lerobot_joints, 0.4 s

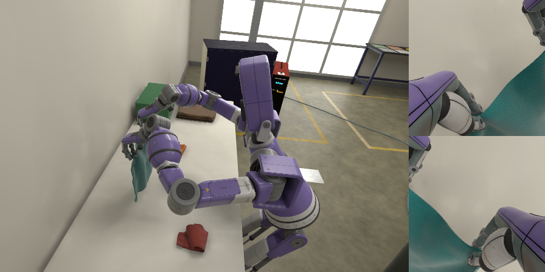R joints 119 48 -70 99 69 -76 36, 599 -171 316, 9 2 -100, 97 24 9, 0, tips 16 40 125, 21 53 126, 2 47 126, -12 47 121. L joints 117 26 -68 94 58 -85 49, 599 24 315, 9 -2 -100, -97 24 -9, 0, tips 15 -41 125, 22 -50 126, 3 -49 126, -13 -46 122. Torso joints 418. Base. Camera 318 872 991, -1 -84 -54, -99 -5 9
{"right_j1.pos": 118.6, "right_j2.pos": 48.2, "right_j3.pos": -70.0, "right_j4.pos": 98.8, "right_j5.pos": 69.5, "right_j6.pos": -76.5, "right_j7.pos": 36.2, "right_grip.pos": 0, "right_thumb_x.pos": 15.8, "right_thumb_y.pos": 40.1, "right_thumb_z.pos": 124.8, "right_index_x.pos": 20.7, "right_index_y.pos": 52.5, "right_index_z.pos": 126.2, "right_middle_x.pos": 2.1, "right_middle_y.pos": 47.3, "right_middle_z.pos": 125.9, "right_ring_x.pos": -12.4, "right_ring_y.pos": 46.9, "right_ring_z.pos": 121.2, "left_j1.pos": 117.0, "left_j2.pos": 26.0, "left_j3.pos": -68.0, "left_j4.pos": 94.1, "left_j5.pos": 58.3, "left_j6.pos": -85.2, "left_j7.pos": 49.3, "left_grip.pos": 0, "left_thumb_x.pos": 15.1, "left_thumb_y.pos": -40.7, "left_thumb_z.pos": 124.6, "left_index_x.pos": 22.0, "left_index_y.pos": -50.5, "left_index_z.pos": 125.7, "left_middle_x.pos": 3.1, "left_middle_y.pos": -49.3, "left_middle_z.pos": 126.4, "left_ring_x.pos": -12.6, "left_ring_y.pos": -46.5, "left_ring_z.pos": 121.8, "t1.pos": 418.3, "forward.pos": 0.0, "left.pos": 0.0, "turn_left.pos": 0.0}

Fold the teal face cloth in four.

{"right_j1.pos": 117.3, "right_j2.pos": 45.6, "right_j3.pos": -70.5, "right_j4.pos": 92.4, "right_j5.pos": 68.2, "right_j6.pos": -74.2, "right_j7.pos": 33.2, "right_grip.pos": 0, "right_thumb_x.pos": 20.4, "right_thumb_y.pos": 77.7, "right_thumb_z.pos": 103.9, "right_index_x.pos": 19.1, "right_index_y.pos": 28.5, "right_index_z.pos": 114.2, "right_middle_x.pos": 5.7, "right_middle_y.pos": 35.9, "right_middle_z.pos": 119.0, "right_ring_x.pos": -12.4, "right_ring_y.pos": 46.9, "right_ring_z.pos": 121.1, "left_j1.pos": 116.4, "left_j2.pos": 24.2, "left_j3.pos": -69.1, "left_j4.pos": 87.7, "left_j5.pos": 57.2, "left_j6.pos": -81.9, "left_j7.pos": 46.4, "left_grip.pos": 0, "left_thumb_x.pos": 19.9, "left_thumb_y.pos": -77.3, "left_thumb_z.pos": 104.5, "left_index_x.pos": 18.1, "left_index_y.pos": -26.6, "left_index_z.pos": 113.7, "left_middle_x.pos": 4.9, "left_middle_y.pos": -36.2, "left_middle_z.pos": 119.1, "left_ring_x.pos": -12.6, "left_ring_y.pos": -47.2, "left_ring_z.pos": 121.8, "t1.pos": 418.6, "forward.pos": 0.0, "left.pos": -0.1, "turn_left.pos": 0.0}
